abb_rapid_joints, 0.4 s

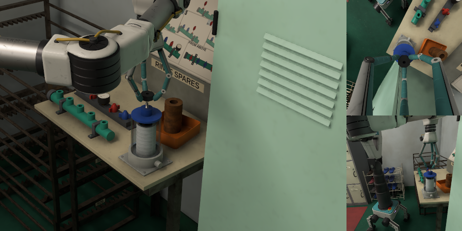R joints 91 41 -83 87 -91 96 -154, 568 -158 217, 0 0 -100, 94 34 1, 30, tips 0 -22 199, 17 11 199, -19 12 199. Torso joints 362. Base. Camera 63 -1421 951, 36 78 -50, 92 -40 5
MoveAbsJ [91.1,41.2,-83.0,87.1,-91.3,96.2,-154.4], vmax, fine, tool0;
g_MoveTo 30.3;
Set_thumb [0.0,-21.6,198.6];
Set_index [17.4,10.8,199.0];
Set_middle [-19.4,11.5,199.2];
Set_torso [362.5];
Set_base [0.0,0.0,0.0];

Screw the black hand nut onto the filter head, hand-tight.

MoveAbsJ [90.4,41.3,-83.2,87.4,-91.7,95.5,-154.2], vmax, fine, tool0;
g_MoveTo 15.6;
Set_thumb [0.0,-7.6,194.6];
Set_index [-3.6,1.6,191.1];
Set_middle [2.6,-0.5,191.2];
Set_base [-0.1,0.1,0.0];
